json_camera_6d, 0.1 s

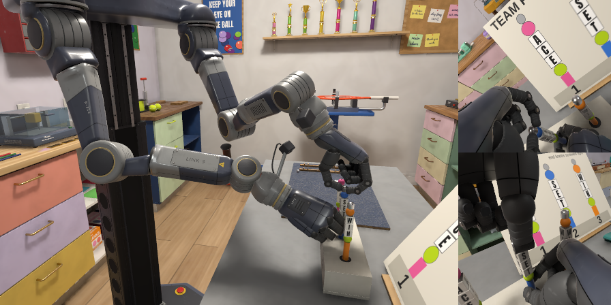R 241 163 634, 73 55 41, 42 11 -90, 0, tips 15 36 124, 16 56 125, 6 45 63, -10 43 56, -22 41 51. L 241 84 615, 2 96 27, -97 -5 24, 0, tips 12 -35 107, 24 -55 109, 7 -45 78, -10 -41 70, -21 -39 63. Base. Camera 412, -2 -96 -28
{"right": {"position": [0.241, 0.163, 0.634], "rotation": [0.543, -0.825, 0.157, 0.422, 0.106, -0.900], "gripper": 0.000, "thumb": [0.015, 0.036, 0.124], "index": [0.016, 0.056, 0.125], "middle": [0.006, 0.045, 0.063], "ring": [-0.010, 0.043, 0.056], "little": [-0.022, 0.041, 0.051]}, "left": {"position": [0.241, 0.084, 0.615], "rotation": [-0.248, 0.267, -0.931, -0.968, -0.045, 0.245], "gripper": 0.000, "thumb": [0.012, -0.035, 0.107], "index": [0.024, -0.055, 0.109], "middle": [0.007, -0.045, 0.078], "ring": [-0.010, -0.041, 0.070], "little": [-0.021, -0.039, 0.063]}, "base": [0.000, 0.000, 0.000]}

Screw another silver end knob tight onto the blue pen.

{"right": {"position": [0.240, 0.162, 0.634], "rotation": [0.543, -0.825, 0.158, 0.422, 0.105, -0.901], "gripper": 0.000, "thumb": [0.016, 0.050, 0.119], "index": [0.019, 0.039, 0.118], "middle": [0.006, 0.045, 0.063], "ring": [-0.010, 0.043, 0.056], "little": [-0.021, 0.040, 0.052]}, "left": {"position": [0.241, 0.085, 0.616], "rotation": [-0.248, 0.268, -0.931, -0.969, -0.046, 0.245], "gripper": 0.000, "thumb": [0.010, -0.037, 0.106], "index": [0.026, -0.054, 0.108], "middle": [0.007, -0.045, 0.078], "ring": [-0.010, -0.041, 0.070], "little": [-0.021, -0.039, 0.062]}, "base": [0.000, 0.000, 0.000]}
